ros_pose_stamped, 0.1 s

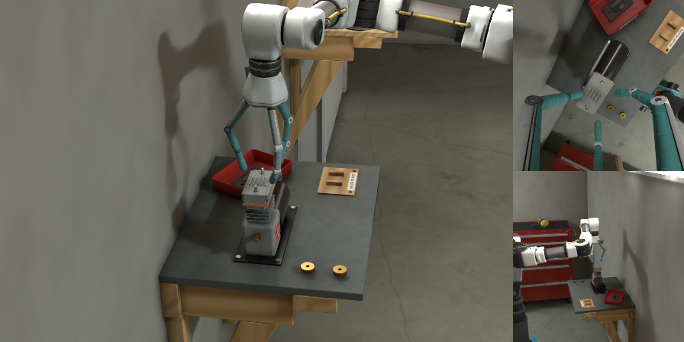R 621 -1 998, 3 1 -100, -99 15 -3, 74, tips 0 -42 199, 38 21 199, -38 21 200. Base. Camera 567 1456 1832, 4 -87 -50, -100 -3 -4
pose: {position: {x: 0.6205, y: -0.0014, z: 0.9981}, orientation: {x: -0.652, y: 0.758, z: -0.005, w: 0.015}}
gripper: {position: 0.0736}
thumb: {thumb_x: 0.0000, thumb_y: -0.0425, thumb_z: 0.1994}
index: {index_x: 0.0380, index_y: 0.0212, index_z: 0.1995}
middle: {middle_x: -0.0383, middle_y: 0.0208, middle_z: 0.1995}
base: {forward: 0.0000, left: 0.0000, turn_left: 0.000}

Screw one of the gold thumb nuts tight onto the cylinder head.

pose: {position: {x: 0.5798, y: 0.0244, z: 1.0349}, orientation: {x: -0.712, y: 0.693, z: -0.046, w: 0.104}}
gripper: {position: 0.0585}
thumb: {thumb_x: 0.0000, thumb_y: -0.0387, thumb_z: 0.1989}
index: {index_x: 0.0318, index_y: 0.0185, index_z: 0.1990}
middle: {middle_x: -0.0320, middle_y: 0.0187, middle_z: 0.1991}
